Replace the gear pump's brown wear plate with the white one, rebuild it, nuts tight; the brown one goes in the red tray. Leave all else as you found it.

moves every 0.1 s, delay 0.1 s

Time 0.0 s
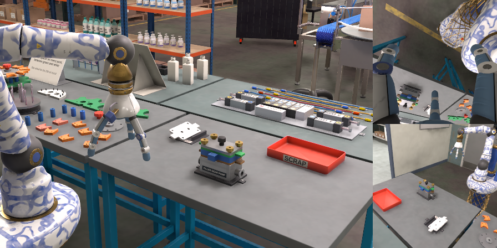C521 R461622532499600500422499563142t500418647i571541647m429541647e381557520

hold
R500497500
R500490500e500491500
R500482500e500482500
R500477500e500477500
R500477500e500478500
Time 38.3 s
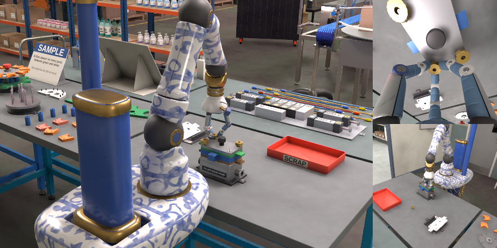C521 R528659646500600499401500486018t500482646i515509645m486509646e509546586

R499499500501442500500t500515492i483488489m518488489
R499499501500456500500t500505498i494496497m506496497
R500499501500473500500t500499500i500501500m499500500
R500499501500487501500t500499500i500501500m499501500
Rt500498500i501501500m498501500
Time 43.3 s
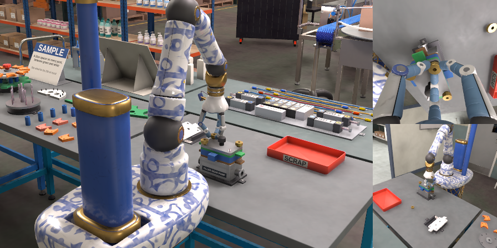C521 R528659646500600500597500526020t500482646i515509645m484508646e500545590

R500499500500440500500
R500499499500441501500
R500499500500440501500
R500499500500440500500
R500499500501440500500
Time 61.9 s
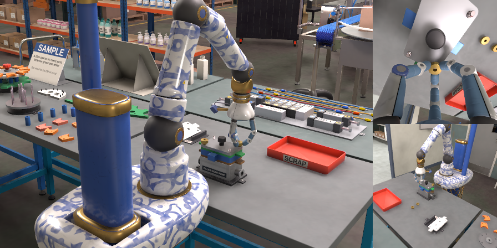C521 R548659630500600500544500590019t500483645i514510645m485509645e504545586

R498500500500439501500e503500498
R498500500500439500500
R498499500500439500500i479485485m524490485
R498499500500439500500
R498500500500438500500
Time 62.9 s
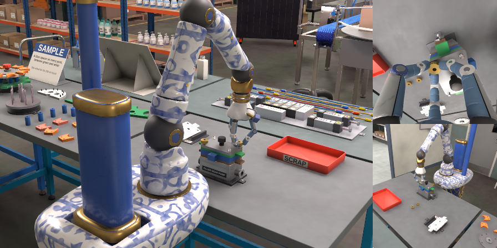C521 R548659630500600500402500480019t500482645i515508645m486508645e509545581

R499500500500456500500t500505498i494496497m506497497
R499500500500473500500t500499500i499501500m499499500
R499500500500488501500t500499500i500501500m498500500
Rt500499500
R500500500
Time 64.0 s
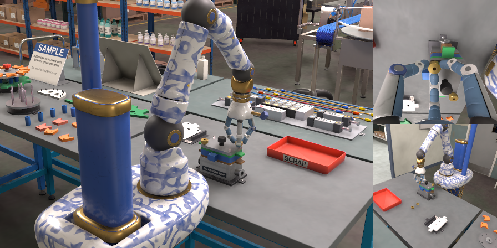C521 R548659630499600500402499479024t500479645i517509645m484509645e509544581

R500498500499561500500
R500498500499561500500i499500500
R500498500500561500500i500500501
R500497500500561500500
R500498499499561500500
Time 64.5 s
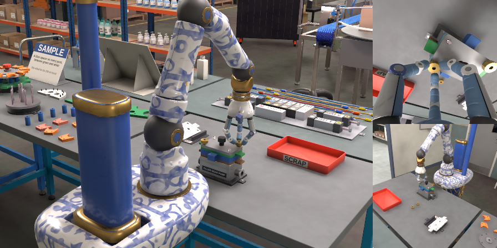C521 R548657630500600500438500578023t500480645i516509645m483509645e506544583

R500498499499561500500
R500499500500561500500
R500499500500561500500
R500500500500562500500
R500500500500561500500t500499500i501501500m499501500
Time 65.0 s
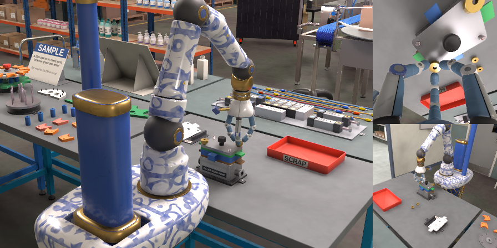C521 R548657630500600500542500591022t500480645i516509645m483509645e504544584

R500500500500561500500t500498501i502502501m498502501
R500499500499561500500i503502501
R501499500499561500500m498502501
R501500500500561499500t500499501i502501501m498501501
R500501500500561499500e492501507
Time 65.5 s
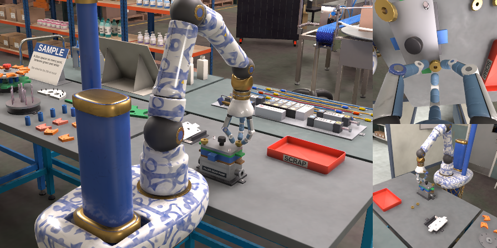C521 R548657630499600499600501502027t500478646i519511646m482511646e502544587

R500502500500561500500
R500502500500561500500
R500502499500561499500
R500501499500561499500
R500502500500561499500
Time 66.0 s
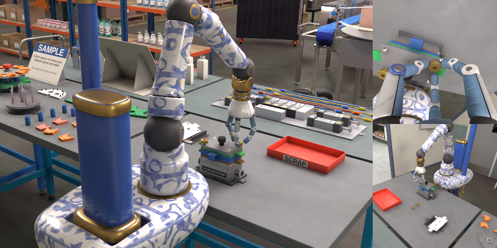C521 R548658630500600500546500411029t500477647i519512647m481511646e498545590

R500502500500561500500
R500502500500558500500t500503500i498498500m502499500
R500501500500544499500t500505500i496497500m504498500
R500502500500526499500t500505500
R500501500500505500500t500499500i495497500m504498500
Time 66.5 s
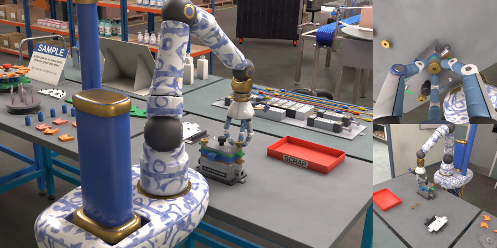C521 R548659630500600500455500411024t500480647i517510647m483510646e495546594

R500501500500487500500t500502499i499500499m501500499
R500500500500466500500t500507497i493496496m506496497
R500500500500450500500t500513495i487493493m512493494
R500500500500442501500t500515493i484490491m516491491
R500499499500440501500
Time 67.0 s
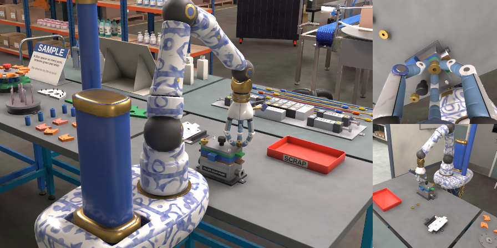C521 R548659630500600500504500400020t500481646i515510646m484508646e498546592

R500499499500440500500t500513494m516493492
R500499499500440500500i486489491
R499499500500440500500m516494492
R500499500500440501500
R500499500500441501500
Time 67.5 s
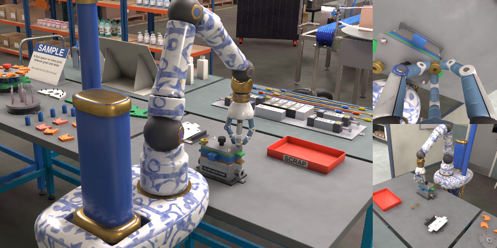C521 R548659630500600500590500457019t500482646i515510646m485508646e501545588

R500499500500441500500
R499499500500440500500
R499499500500440500500
R499500500500440501500i486488491
R499500500500440501500
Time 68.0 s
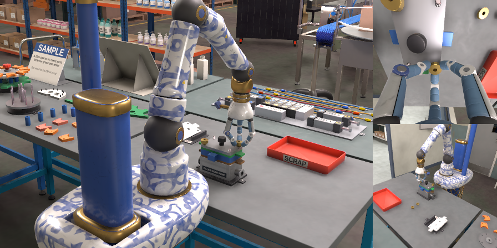C521 R548659630500600500580500559020t500482646i515510646m485508646e504545586

R499499500500440500500
R499499500500440500500
R499499500500440500500
R499500500500440501500
R499500500500440501500
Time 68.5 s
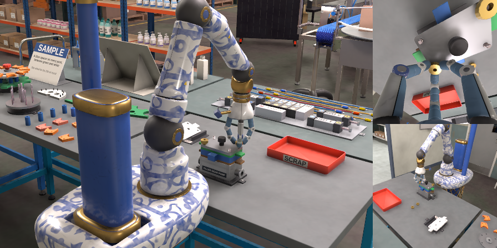C521 R548659630500600500485500599020t500482646i515509646m485508646e507545583

R499499500500441500500
R498499500500441500500e501500498
R498500500500440500500i487487491m517494491
R499500500500440500500
R499499499500440500500
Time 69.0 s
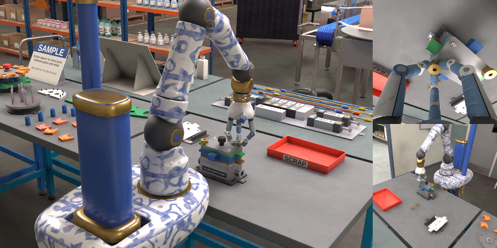C521 R548659630500600500406500533019t500481646i515508646m485508646e509545582

R499499499500440501500i486489492m515494492
R499499499500443501500t500510495i489492494m512495494
R499499499501457500500t500504498i496497498m504498498
R499500499501474500500t500499500i500501500m499500500
R500500500500488500500t500499500i501501500m499501500
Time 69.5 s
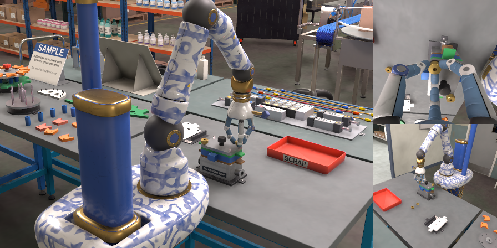C521 R548659630500600500417500444021t500480647i516508646m485508646e511545580

R500500500t500499500i502501500m499502500
Rt500498500m498502500
Ri502500500
R500499500500504500500
R500499500500524500500i501501500
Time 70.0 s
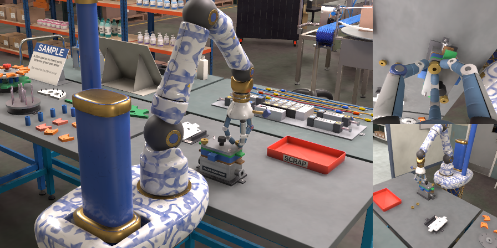C521 R548659630500600500420500439027t500477647i519509646m482510646e511545580

R500498500500547500500m499501500
R500498500500559500500i500502500m498501501
R500497500500561500500
R500497500500561500500i501501500
R500498500499561500500
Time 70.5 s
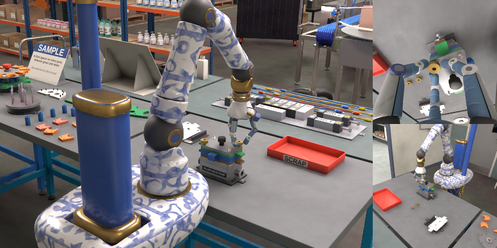C521 R548658630500600500403500524029t500477647i519511646m481511647e508544581

R501498500499561501500
R501498500500561500500
R500498499500561500500
R499498500500561500500
R500498500500561500500
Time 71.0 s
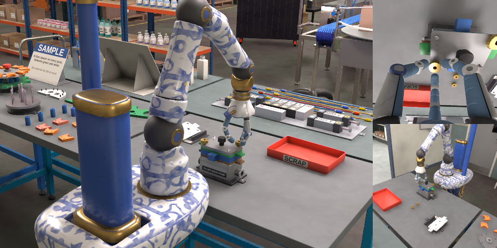C521 R548657630500600500478500597030t500477647i520511646m480511647e505544583

R500499500500561500500
R500500500500561500500
R500500500500561500500
R500500500500561500500
R500500500500561500500
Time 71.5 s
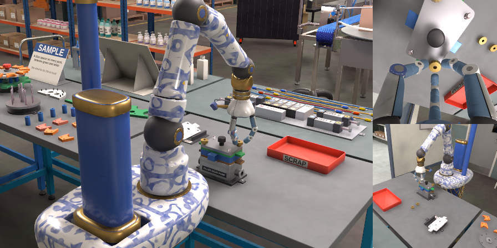C521 R548656630500600500577500563030t500477647i520511646m480511647e503544584

R500500500500561500500
R500500500500561500500
R500500499500561500500
R500501499500561500500
R500502500500561500500
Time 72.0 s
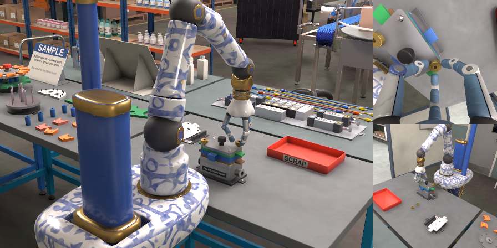C521 R548657630500600500591500459030t500477647i520511646m480511647e501544587

R500502500500561500500
R501502500500561499500
R500502500500561499500
R500502500500561500500
R500501500500558500500t500503500i498499500m503498500
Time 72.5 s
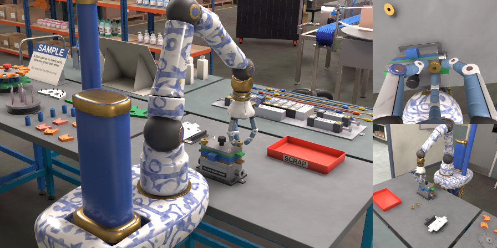C521 R548658630500600500504500400030t500477647i520511646m480511647e498545590

R500502500500544500500t500505500i496498500m505497500
R500502500500526500500t500505500
R500501500500505500500t500501500i496498500m505497500
R500500499500487500500i496498500m501499499
R500500499500466500500t500505498i496498498m505497497
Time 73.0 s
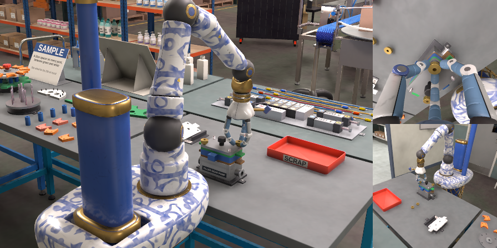C521 R548659630500600500456500410023t500480647i517510647m484509648e497545592

R500500500500449500500t500511496i491494495m511495494
R500500500500440500500t500515493i486491492m517492491
R500500500500439500500t500515493i485490492m517491491
R500500500500439500500i485490491m516490491
R500499500500438500500
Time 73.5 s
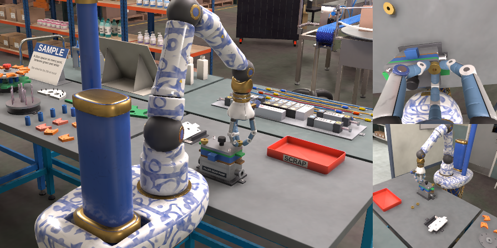C521 R548659630500600500547500412020t500482647i516509646m486509646e501545589

R499499500500438500500
R499500499500439500500
R499500499500439501500
R499499499500439501500
R499500500500439500500
